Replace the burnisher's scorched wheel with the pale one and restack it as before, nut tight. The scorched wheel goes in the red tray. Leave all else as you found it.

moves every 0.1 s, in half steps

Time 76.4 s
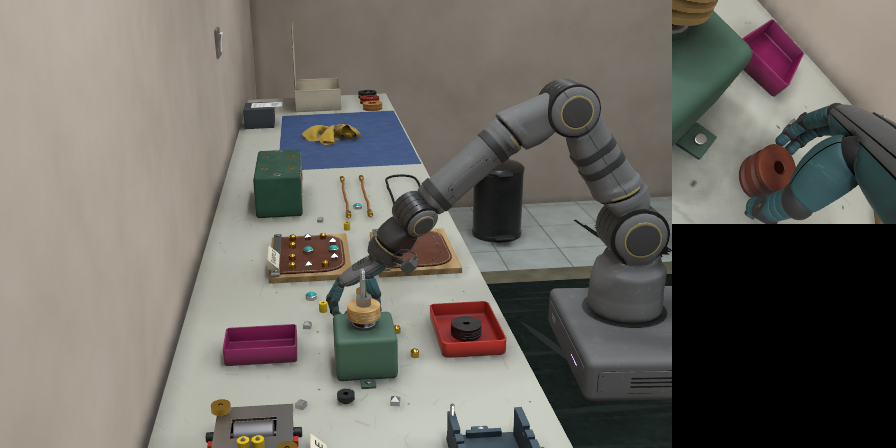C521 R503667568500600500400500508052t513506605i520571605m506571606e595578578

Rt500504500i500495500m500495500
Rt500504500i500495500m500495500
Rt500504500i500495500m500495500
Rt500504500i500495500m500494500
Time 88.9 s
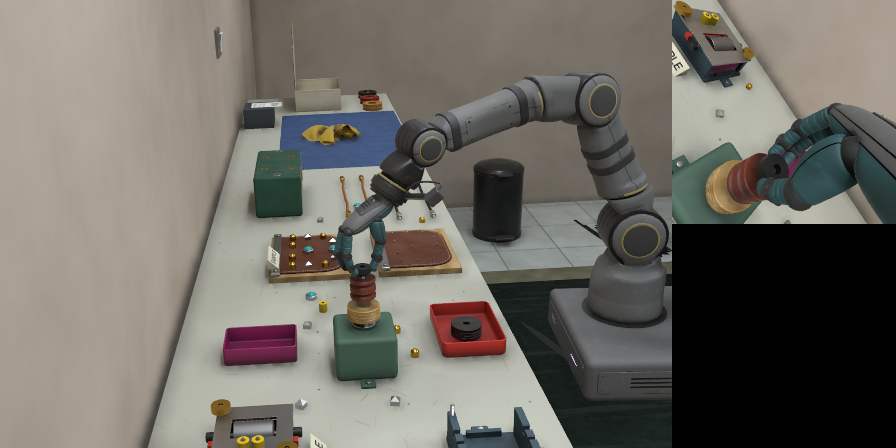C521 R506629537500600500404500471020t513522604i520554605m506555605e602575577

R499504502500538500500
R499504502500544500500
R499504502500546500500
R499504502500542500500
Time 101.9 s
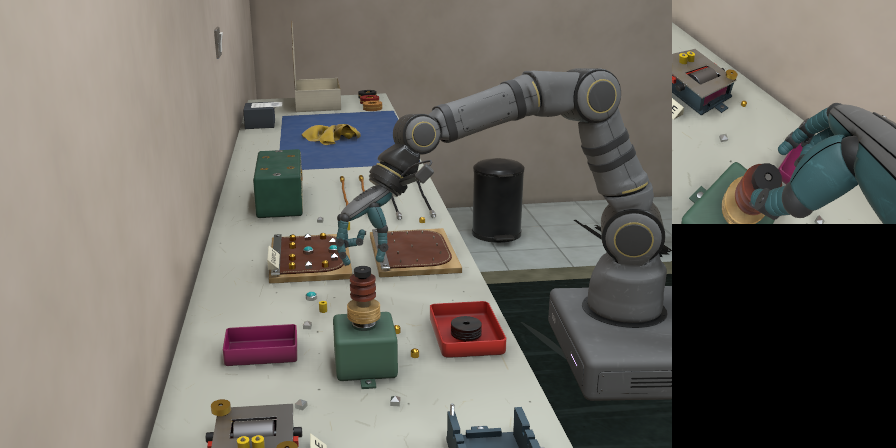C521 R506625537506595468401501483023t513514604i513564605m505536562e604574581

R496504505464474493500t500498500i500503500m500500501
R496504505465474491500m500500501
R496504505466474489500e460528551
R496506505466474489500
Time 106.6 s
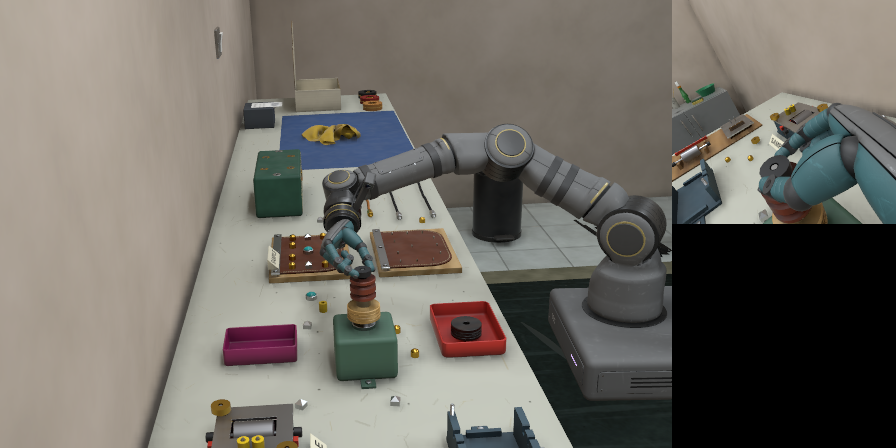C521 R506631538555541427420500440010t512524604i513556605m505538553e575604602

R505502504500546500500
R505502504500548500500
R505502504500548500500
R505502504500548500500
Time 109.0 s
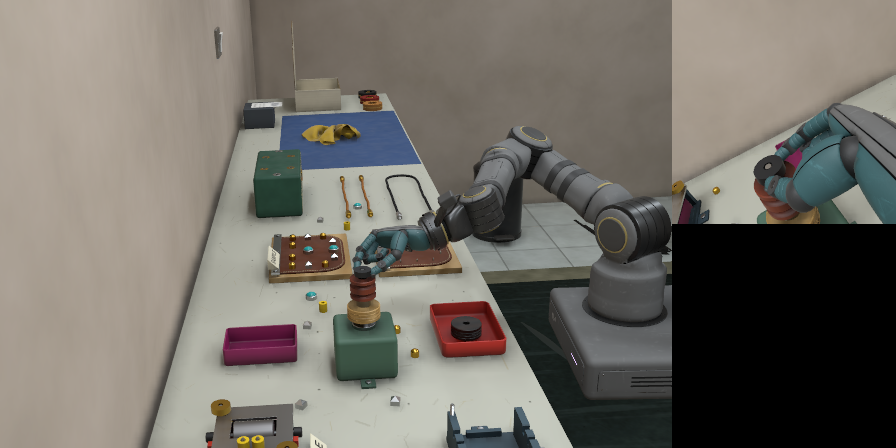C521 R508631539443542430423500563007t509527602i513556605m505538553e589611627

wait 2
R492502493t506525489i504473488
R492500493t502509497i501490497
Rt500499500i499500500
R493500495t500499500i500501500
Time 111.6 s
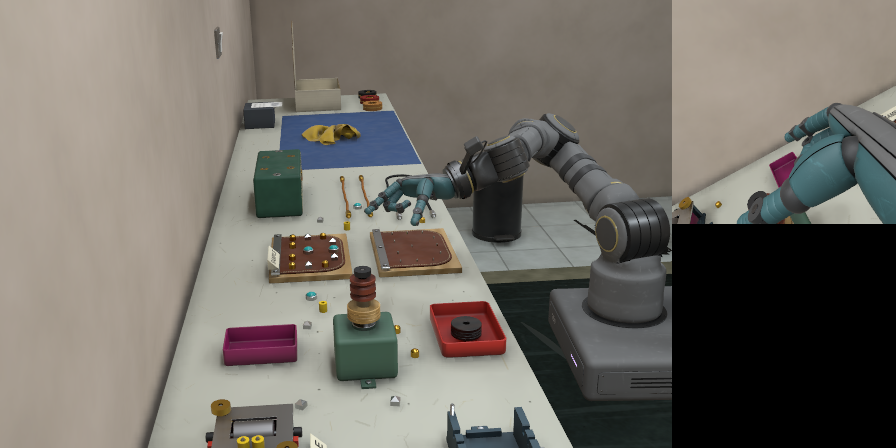C521 R519612548442541430423500564055t513494605i513585605m505537562e604607634

hold
hold
hold
hold
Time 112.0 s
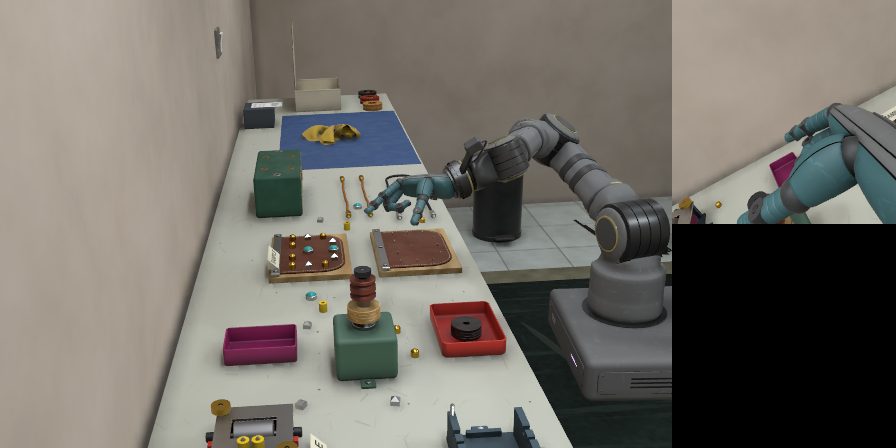C521 R519612548442541430423500564055t513494605i513585605m505537562e604607634

hold
hold
hold
hold
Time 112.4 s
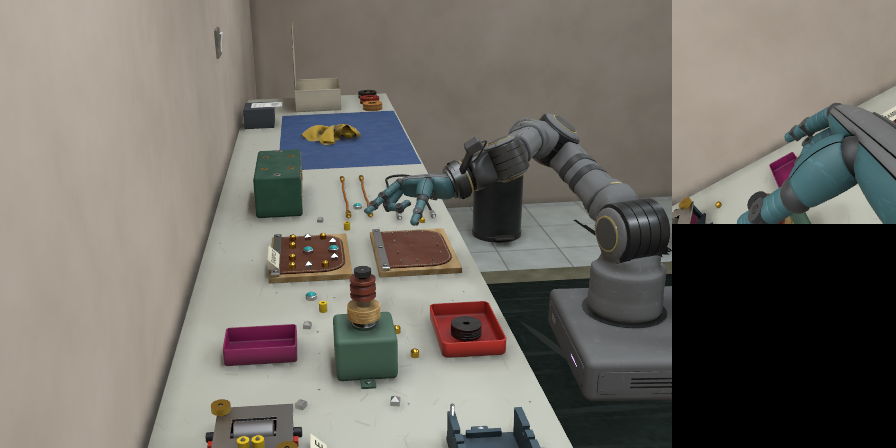C521 R519612548442541430423500564055t513494605i513585605m505537562e603607634

done
